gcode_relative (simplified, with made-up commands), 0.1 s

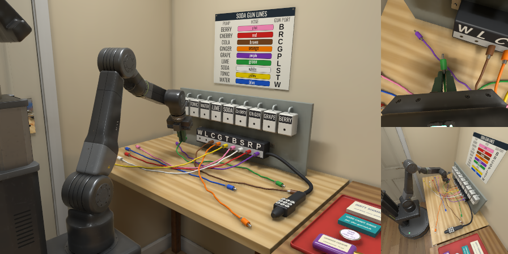R 638 167 85, 34 16 -93, 41 -91 0, 8. Base. Camera -368 -861 501, 70 68 -24, 70 -72 1

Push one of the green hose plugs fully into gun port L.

G91 G1 X2.1 Y-10.9 Z0.2 A-0.1 B-0.1 C-4.2 S0.4
